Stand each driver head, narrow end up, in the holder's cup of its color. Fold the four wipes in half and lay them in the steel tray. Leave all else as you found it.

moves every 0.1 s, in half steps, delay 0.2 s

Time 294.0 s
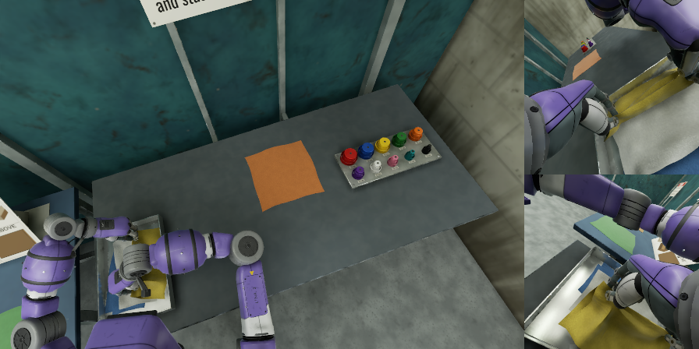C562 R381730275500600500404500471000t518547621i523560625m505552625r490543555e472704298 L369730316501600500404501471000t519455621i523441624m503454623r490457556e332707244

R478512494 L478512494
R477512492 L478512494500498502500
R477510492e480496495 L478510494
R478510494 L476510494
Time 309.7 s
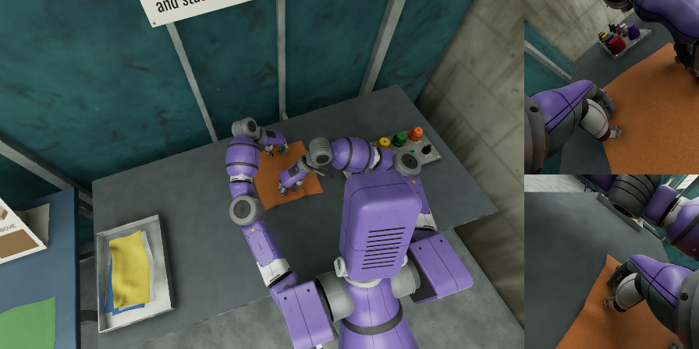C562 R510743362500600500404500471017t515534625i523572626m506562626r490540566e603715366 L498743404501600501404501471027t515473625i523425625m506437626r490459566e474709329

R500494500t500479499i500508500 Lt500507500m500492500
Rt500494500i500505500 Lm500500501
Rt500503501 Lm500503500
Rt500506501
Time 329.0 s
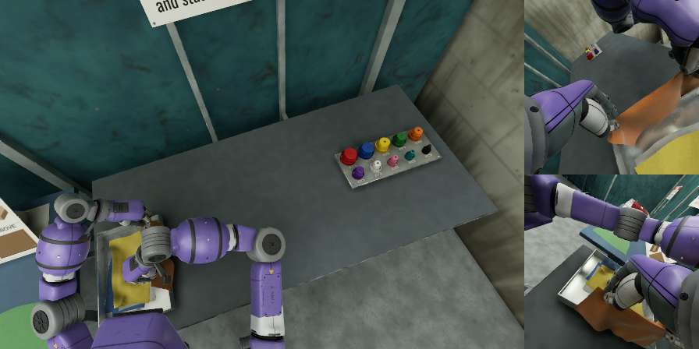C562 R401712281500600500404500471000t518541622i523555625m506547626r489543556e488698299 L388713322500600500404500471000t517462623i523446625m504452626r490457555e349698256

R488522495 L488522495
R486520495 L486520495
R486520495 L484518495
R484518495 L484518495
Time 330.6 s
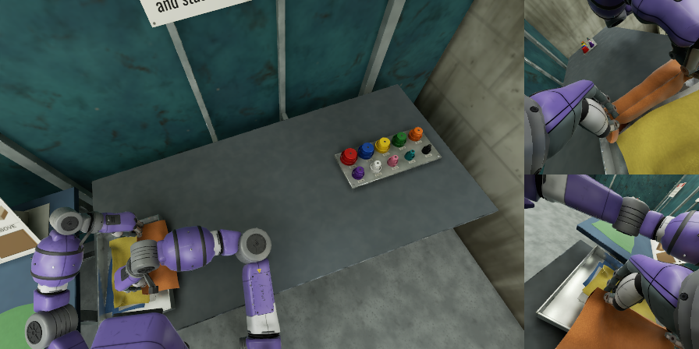C562 R387727277500600500404500471000t518541622i523555625m506547626r489543556e477704300 L374727318500600500404500471000t517462623i523446625m504452626r490457555e339708249

R480514493 L480514493
R480514493 L480514493
R480514493 L480514493
R480512495 L480512495
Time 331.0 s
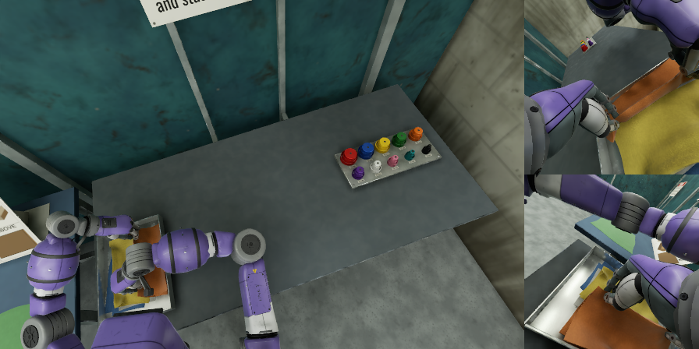C562 R383730276500600500404500471000t518541622i523555625m506547626r489543556e473705299 L370730317500600500404500471000t517462623i523446625m504452626r490457555e336709246

R480512493 L480512493
R479512491 L480512493
R480512493 L480512493
R478512494 L480512493
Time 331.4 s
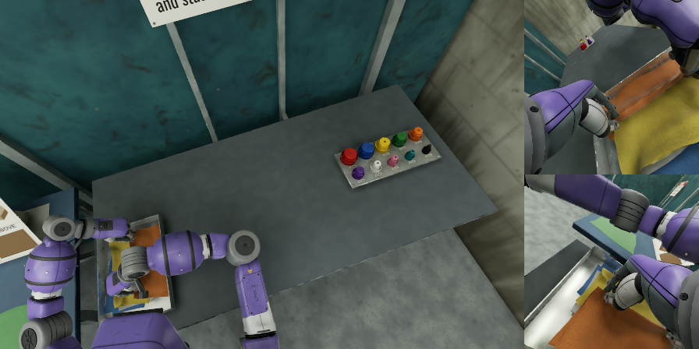C562 R378732274500600500404500471000t518541622i523555625m506547626r489543556e469706299 L366733315500600500404500471000t517462623i523446625m504452626r490457555e335710244

R478512494 L478512494
R480512493 L478510494
R480510493 L480510493
R478512494 L478512494
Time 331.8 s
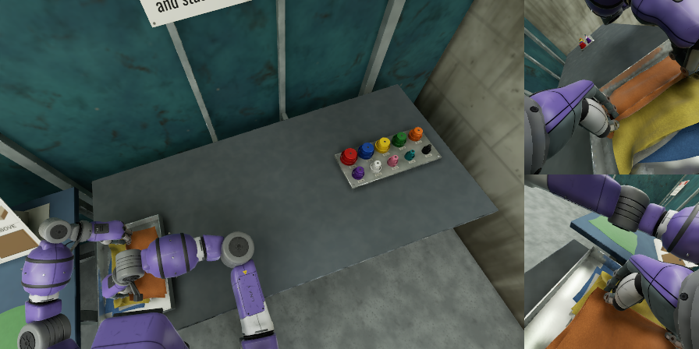C562 R374735273500600500404500471000t518541622i523555625m506547626r489543556e465707298 L361735314500600500404500471000t517462623i523446625m504452626r490457555e333712242

R478512494 L478512494
R482510495 L480510495
R486508495 L486508497
R488506497e492492497 L490506497
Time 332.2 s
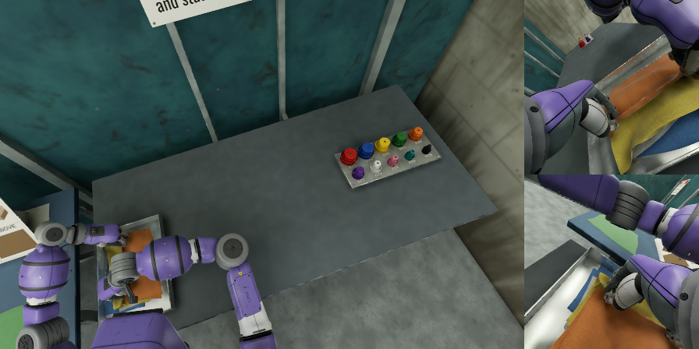C562 R369737272501600500404500471000t518541622i523555625m506547626r489543556e461708297 L357737313500600500404500471000t517462623i523446625m504452626r490457555e332713241

R492504497e496494498 L492504497
R496500498
hold
hold
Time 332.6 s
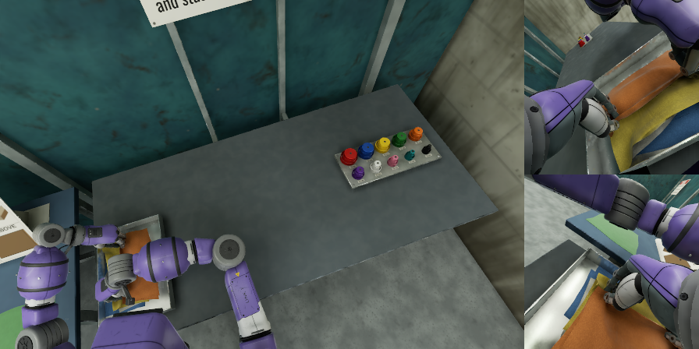C562 R368738271500600500404500471000t518541622i523555625m506547626r489543556e460707296 L355738312500600500404500471000t517462623i523446625m504452626r490457555e331713240

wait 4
R500502500t499514494i498492496m499492494r501500501 L500502500t501484494i498507497m501510494r500500501
Rt498502499i499500499m500503498r501499504 Lt500495498i499499499m502499497r500501505
R500504500t497489501i500510500m500517500r501497507 Lt499508501i500490501m502485500r500503507
Rt496483502i501512500m499519500r500499506 L498502500t498513502i501487501m502481500r500501506
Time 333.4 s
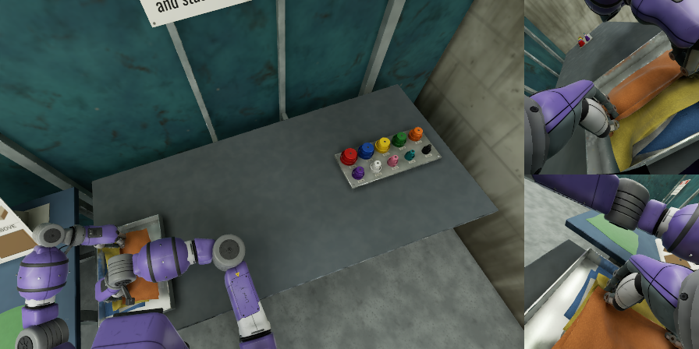C562 R368738271500600500404500471000t519542622i523556625m508548625r490542557e460708296 L355738312500600500404500471000t517461623i523445625m505451626r490457557e331713240

Rt495481502i501512500m499520500r500499506 Lt498516502i501488501m501481501r500501506
Rt498490501i500507500m499509500r500500504 L500502500t499509501m500491500
Ri500502500 Lt500503500i500498500r500501503
Rt500501500 Lm500501500
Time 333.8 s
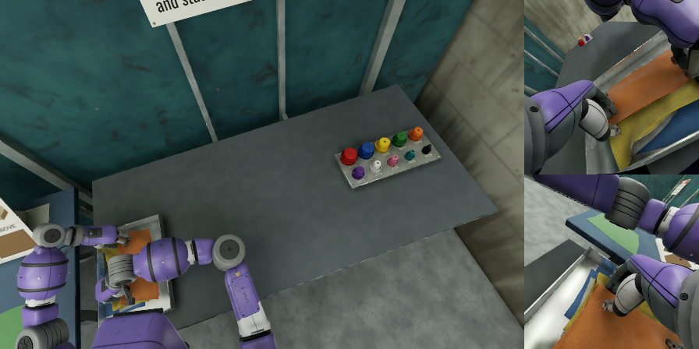C562 R368739271500600500404500471029t515525624i524568625m506569625r490540564e460708296 L355739312500600500404500471029t515475624i524432625m507431625r490459565e331714240

Rm500499500r500500501
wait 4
R500496500 L500496500
R500490500 L500490500
R500482500 L500482500500500498500
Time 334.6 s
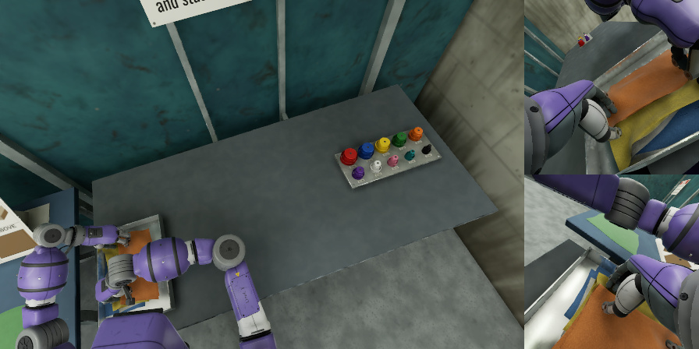C562 R368738271500600500404500471027t515526624i524568625m506568625r490540566e460708296 L355738312500600500404500471028t515475624i524431626m507432625r490460566e331714240

R502478500 L502478500
R502474500 L504472502
R504468502500502502500 L506468502e504476506
R508466501 L508466501
